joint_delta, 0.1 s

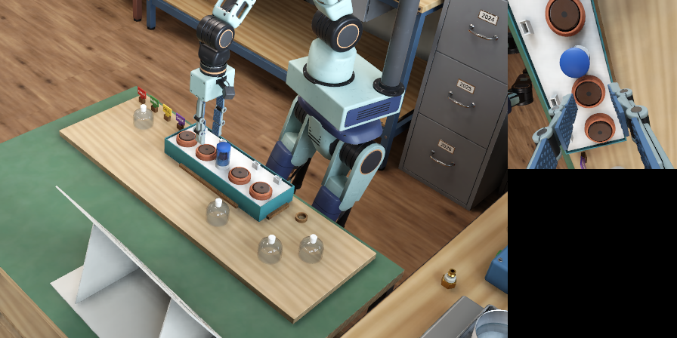R joints 3 21 14 113 -7 47 -88, 462 72 150, 1 0 -100, 97 24 1, 45. Torso joints 424. Base. Camera 1220 1326 1230, -46 -63 -63, -84 53 9

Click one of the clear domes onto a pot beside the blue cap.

R457516509437495554548497 B500500500
